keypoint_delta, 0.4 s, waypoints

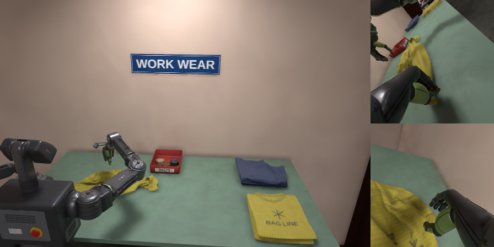R -483 860 1490, -1 100 0, -57 0 82, 42, tips 15 18 124, 21 76 125, 4 75 125, -13 76 121, -27 78 110. L -748 928 1224, -1 100 0, -97 -1 -24, 0, tips 15 -37 125, 21 -53 126, 2 -49 126, -13 -48 122, -27 -49 110. Base. Camera 994, 0 37 93, 100 0 0

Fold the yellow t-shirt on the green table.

R446534520494500502507500500t500500500i500501500m500500500r500500500l500499500 L500500500499500500499500500t504466484i498520491m503509495r500501499l500499500 B500500500
